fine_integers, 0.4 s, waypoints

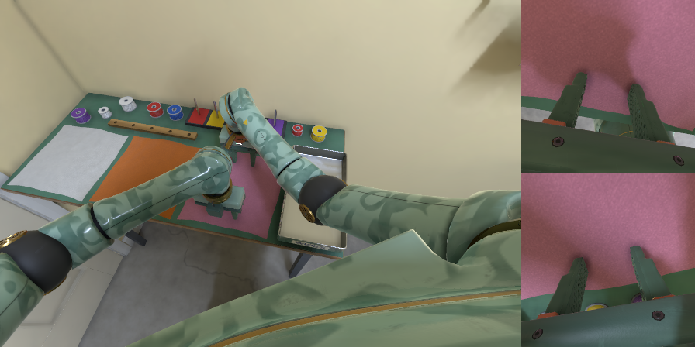R 532 -121 16, 0 0 -100, 54 84 0, 47. L 383 -21 17, 0 -1 -100, -53 -85 1, 45. Base. Head -20 57. Camera 120 -24 595, 51 -19 -84, -35 -94 0
53219,-12093,1562,-8923,-30104,19,4702,38302,-2051,1704,30112,-8726,-9,4497,0,0,0,-3533,10006

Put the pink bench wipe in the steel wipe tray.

53217,-12059,998,-8928,-30144,13,4702,38381,-2042,1180,30148,-8587,1,4497,-11,-34,3,-3543,10006
